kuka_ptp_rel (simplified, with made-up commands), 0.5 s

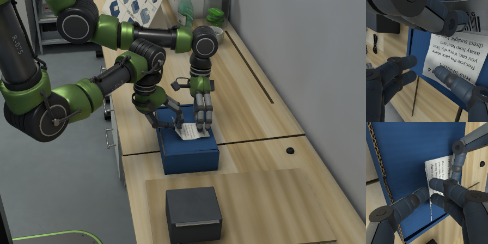R joints -41 4 90 3 -97 44, 458 41 99, 59 -3 -81, 81 -3 59, 0, tips 0 -4 144, 12 11 147, -12 11 147. L joints -10 17 69 7 -90 -82, 534 24 97, -9 -72 -69, -3 70 -72, 22, tips 0 18 145, 12 -21 147, -12 -21 147. Torso joints 717. Base. Camera 224 -1031 922, 19 78 -60, 98 -21 3

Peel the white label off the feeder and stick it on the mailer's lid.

R: PTP_REL {A1 1.21, A2 1.65, A3 -1.77, A4 2.96, A5 -3.56, A6 -0.56}
R: GRIP(19.6)
R: SET_thumb({thumb_x 0.0, thumb_y -13.5, thumb_z 0.2})
R: SET_index({index_x 0.0, index_y 1.8, index_z -0.1})
R: SET_middle({middle_x 0.0, middle_y 1.8, middle_z -0.1})
L: PTP_REL {A1 -0.01, A2 -0.12, A3 0.24, A4 0.00, A5 -0.09, A6 0.02}
L: GRIP(58.7)
